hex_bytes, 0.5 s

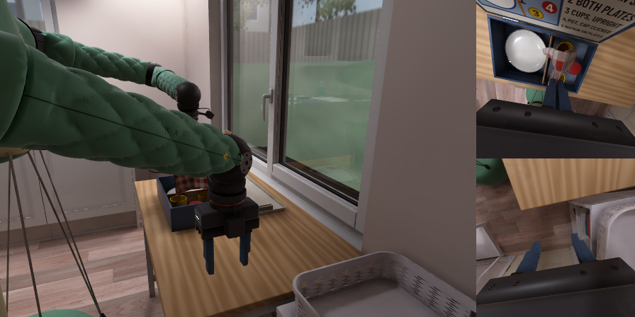R -20 359 516, 0 100 0, 91 1 40, 60. L -171 294 1075, 0 100 0, 38 0 -92, 3. Base. Camera 531, 0 28 96, 100 0 0

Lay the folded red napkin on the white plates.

8008008018008008007527FC64198C7E57EA802FFF800800800
